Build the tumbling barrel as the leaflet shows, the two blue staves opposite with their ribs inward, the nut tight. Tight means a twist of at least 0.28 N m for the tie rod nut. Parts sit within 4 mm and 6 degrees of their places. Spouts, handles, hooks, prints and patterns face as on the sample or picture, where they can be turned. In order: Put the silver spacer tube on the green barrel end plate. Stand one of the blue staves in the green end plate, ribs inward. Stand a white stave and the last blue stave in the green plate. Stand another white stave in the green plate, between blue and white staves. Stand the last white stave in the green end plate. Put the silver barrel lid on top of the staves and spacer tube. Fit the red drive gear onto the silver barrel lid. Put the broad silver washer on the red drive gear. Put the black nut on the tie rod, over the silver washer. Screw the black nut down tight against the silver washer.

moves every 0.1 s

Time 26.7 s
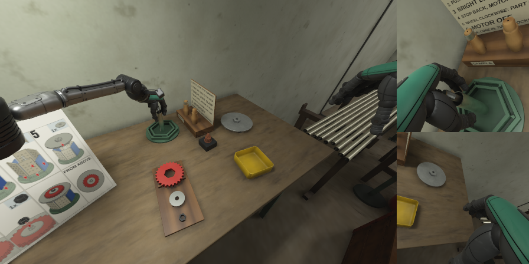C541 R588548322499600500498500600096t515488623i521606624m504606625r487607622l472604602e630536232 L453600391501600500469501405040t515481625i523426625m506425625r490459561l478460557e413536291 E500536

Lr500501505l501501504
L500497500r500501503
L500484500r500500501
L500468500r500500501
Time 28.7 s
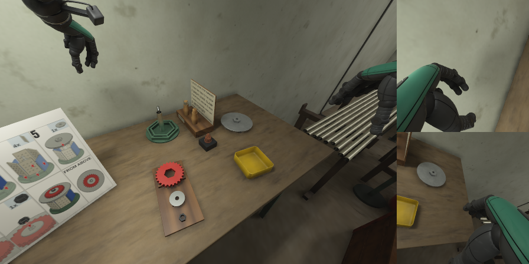C541 R588548322499600500498500600096t515488623i521606624m504606625r487607622l472604602e630536232 L409538369466594500501500400040t515481624i523426625m506425625r490460566l479461559e393508268 E500536

hold
hold
hold
hold
B499503503
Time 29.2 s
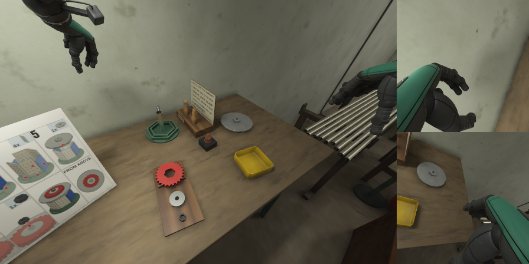C541 R588548322499600500498500600096t515488623i521606624m504606625r487607622l472604602e630536232 L409538369466594500502500400040t515481624i523426625m506425625r490460566l479461559e393508268 E500536

B495510512
B490519525
B485528536
B482535544
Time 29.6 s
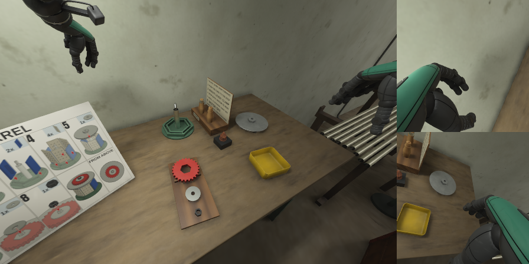C541 R588548322499600500498500600096t515488623i521606624m504606625r487607622l472604602e631536230 L409538369465594500502500400040t515481624i523426625m506425625r490460566l479461559e395508271 E500536

B480539549
B480539550
L502499499 B481536547
B484530539
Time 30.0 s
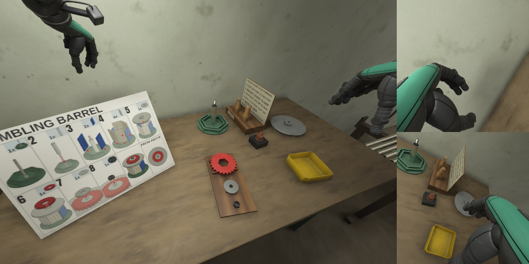C541 R588548322499600500498500600096t515488623i521606624m504606625r487607622l472604602e632536231 L409538369466594500502500400040t515481624i523426625m506425625r490460566l479461559e397508271 E500536

B488522529
B494513517
B499507509
B503513514
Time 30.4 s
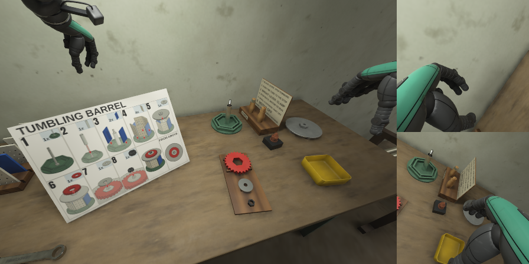C541 R588548322499600500498500600096t515488623i521606624m504606625r487607622l472604602e630536232 L409538369466594500501501400040t515481624i523426625m506425625r490460566l479461559e394508269 E500536

B505527528
B506541543
B507550552
B507554556
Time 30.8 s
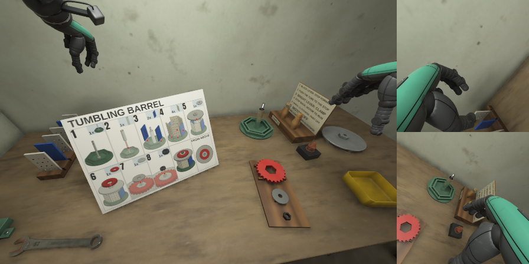C541 R588548322499600500498500600096t515488623i521606624m504606625r487607622l472604602e633536228 L409538369466594500502500400040t515481624i523426625m506425625r490460566l479461559e398508270 E500536

B507552553
B506543546
L507496498500500501500 B504530533
L507496498 B502515518
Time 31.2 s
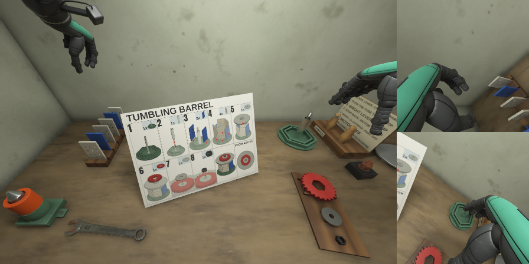C541 R588548322500600500498500600096t515488623i521606624m504606625r487607622l472604602e632536231 L409539369466594499502500400040t515481624i523426625m506425625r490460566l479461559e396508268 E500536

hold
hold
hold
hold
